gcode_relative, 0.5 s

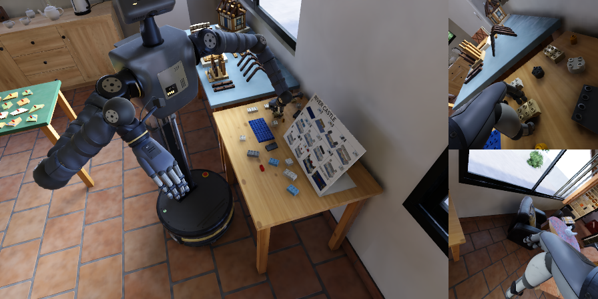R 470 -317 499, 0 0 -100, 100 0 0, 96, tips 15 -12 123, 21 106 124, 4 106 125, -13 107 122, -28 104 102. L 246 594 15, 0 0 -100, 85 -53 0, 47, tips 15 -15 124, 24 -77 125, 6 -78 125, -10 -40 66, -21 -39 60. Base. Camera 911 -512 1075, -50 47 -73, 74 66 -8

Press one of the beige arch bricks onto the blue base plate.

T2 G91 G1 X-0.2 Y-0.1 Z6.1 A0.0 B0.0 C0.0 S31.4
T2 M100 (thumb) 0.2 -6.0 0.3
T2 M100 (index) 0.0 7.5 0.0
T2 M100 (middle) -0.1 8.6 0.3
